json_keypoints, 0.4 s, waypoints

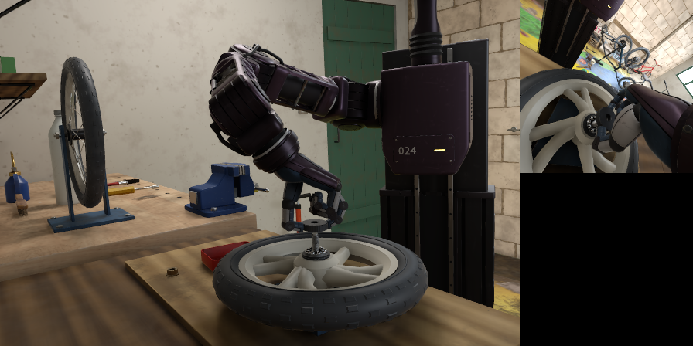R 502 -93 119, 0 0 -100, -67 74 0, 19, tips 14 18 91, 14 60 92, 5 38 53, -9 35 47, -18 35 43. Base. Camera 1036 119 278, -87 -48 -12, -48 88 -6
{"arm": {"points": [502.5, -93.1, 238.9, 515.2, -107.2, 118.9, 489.3, -78.7, 119.0], "thumb": [13.8, 17.6, 90.6], "index": [13.8, 59.9, 92.0], "middle": [5.3, 37.5, 53.1], "ring": [-8.7, 35.3, 47.1], "little": [-18.1, 34.9, 42.8]}, "base": [0.0, 0.0, 0.000]}

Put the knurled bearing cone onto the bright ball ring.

{"arm": {"points": [502.4, -93.4, 233.6, 510.4, -102.1, 113.6, 494.3, -84.4, 113.6], "thumb": [14.2, 23.9, 88.7], "index": [14.9, 52.7, 89.1], "middle": [5.3, 37.6, 53.1], "ring": [-8.9, 35.4, 46.9], "little": [-17.5, 34.1, 43.3]}, "base": [0.0, 0.1, 0.000]}
